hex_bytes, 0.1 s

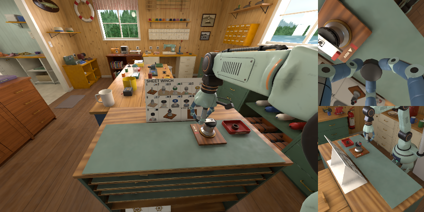R 197 339 386, -1 100 0, -96 0 -28, 29, tips 0 -23 146, 20 11 146, -20 11 146. Base. Head -2 34. Camera 523, 0 57 82, 100 0 0

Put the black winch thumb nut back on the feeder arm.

7E072C7D78087F7730E5E800800800800800800800800800800800800800800
